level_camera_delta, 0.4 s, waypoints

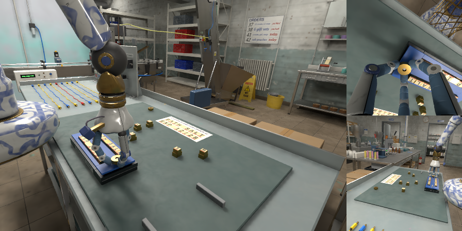R -136 286 418, 0 100 0, -66 0 75, 23, tips 0 -20 146, 18 10 147, -17 9 146. Base. Camera 346, 2 35 94, 100 -4 0

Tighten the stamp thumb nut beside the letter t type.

R500499499500609500486t500509496i486492493m513494494 B500500500
